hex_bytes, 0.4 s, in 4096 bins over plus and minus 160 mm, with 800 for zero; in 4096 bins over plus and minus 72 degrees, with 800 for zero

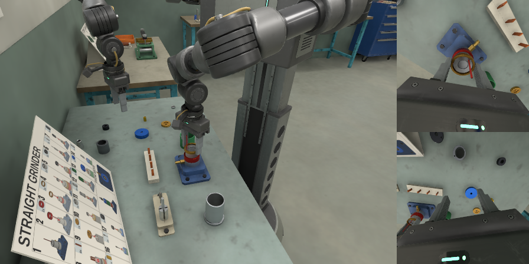R -281 425 814, 0 100 0, -60 0 80, 65. L -13 509 671, 0 100 0, -73 0 69, 53. Base. Camera 607, 1 55 83, 100 -2 0

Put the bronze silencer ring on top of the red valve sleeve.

8008008008008008006858078048778008008008DF800800800
